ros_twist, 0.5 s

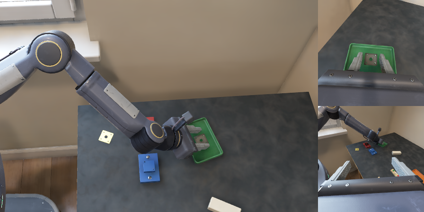R 388 -162 284, 44 80 -40, 89 -43 13, 110. L 737 232 21, 72 27 -64, 35 -94 0, 45. Camera 558 -239 1056, 5 49 -87, 100 -3 4

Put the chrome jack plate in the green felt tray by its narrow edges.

right_twist: {linear: {x: 0.000, y: 0.000, z: 0.000}, angular: {x: 0.00, y: 0.00, z: 0.00}}
right_gripper: {position: 0.110}
left_twist: {linear: {x: -0.072, y: -0.028, z: 0.128}, angular: {x: 0.00, y: 0.00, z: 0.00}}
left_gripper: {position: 0.045}
